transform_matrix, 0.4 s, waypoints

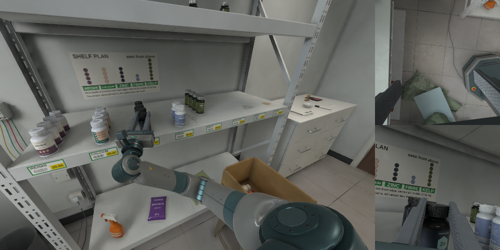R 680 -268 863, 76 -58 28, -60 -80 -1, 38. L 503 552 1104, 0 0 -100, 0 -100 0, 128. Base. Head -40 28. Camera 125 -57 1107, 68 -57 -46, -64 -77 0
right matrix: -0.226 -0.604 0.765 0.680 0.163 -0.797 -0.581 -0.268 0.960 -0.007 0.278 0.863; gripper: 0.038
left matrix: 1.000 0.001 -0.002 0.503 0.001 -1.000 -0.002 0.552 -0.002 0.002 -1.000 1.104; gripper: 0.128
base: 0.000 0.000 0.000
head: -0.700 0.480

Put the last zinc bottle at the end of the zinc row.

right matrix: -0.227 -0.604 0.764 0.675 0.163 -0.797 -0.581 -0.265 0.960 -0.007 0.279 0.866; gripper: 0.051
left matrix: 1.000 0.001 -0.001 0.503 0.001 -1.000 -0.001 0.551 -0.001 0.001 -1.000 1.104
base: 0.000 0.001 0.000
